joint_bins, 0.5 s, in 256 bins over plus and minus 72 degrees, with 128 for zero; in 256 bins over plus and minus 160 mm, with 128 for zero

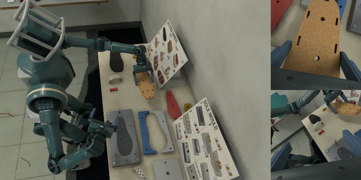R joints -3 41 43 123 -57 97 -25, 313 -292 284, 27 92 -30, 90 -35 -26, 110. L joints 61 15 -49 68 -105 81 -46, 578 13 118, 7 -57 -82, -99 -10 -1, 100. Torso joints 379. Base. Camera 342 -873 1251, 12 59 -80, 99 -17 2

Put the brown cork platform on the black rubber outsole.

128 128 128 128 128 128 128 255 128 128 128 128 128 128 128 213 128 131 115 140
